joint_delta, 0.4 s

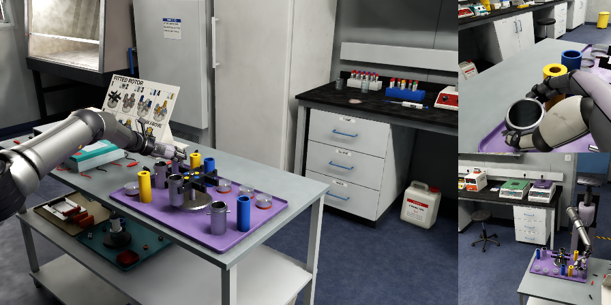R joints 105 -15 28 49 78 54 -5, 725 25 85, 76 24 -60, 29 -96 0, 44, tips 13 10 105, 20 65 106, 5 67 106, -8 34 55. Torso joints 694. Base. Camera -168 -946 627, 72 59 -38, 63 -77 0

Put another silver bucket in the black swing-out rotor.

R496499498498497499504481t502539488i499480495m499478492r500500497 B500500500
